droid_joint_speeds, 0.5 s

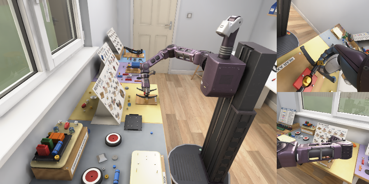R joints 89 53 -111 91 128 -56 -80, 461 -172 92, 0 0 -100, -16 99 0, 11, tips 12 26 104, 20 51 105, 4 50 105, -8 34 49, -18 33 44. Torso joints 618. Base. Camera 489 914 734, 3 -86 -50, -100 -5 3

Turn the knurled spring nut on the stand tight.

[0.27, 0.20, -0.39, 0.51, -0.74, 0.82, 1.57, 1.00, 0.000, 0.000, 0.000, 0.000, 0.000, 0.000, 0.000, 0.000, 0.000, 0.000, 0.000, 0.000, -0.001, 0.002, -0.002, 0.000, 0.000, 0.000, 0.000]
